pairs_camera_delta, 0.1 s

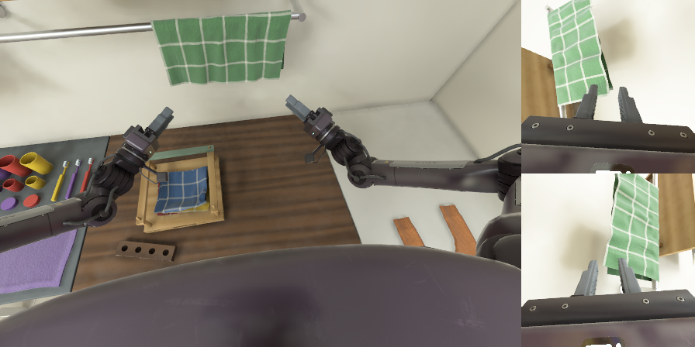R 86 -202 603, -74 -67 8, -10 -1 -100, 30. L -248 -156 566, 50 -82 28, -35 10 93, 30. Base. Head -8 60. Camera 1494, 0 -50 -87

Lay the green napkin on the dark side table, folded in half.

R: position x=-1 y=-10 z=+6 rotation rx=+7.9 ry=+1.2 rz=+1.1 | L: position x=-2 y=-10 z=+3 rotation rx=+6.4 ry=-4.4 rz=+1.4 | base forward=+0 left=+0 turn_left=+0.0
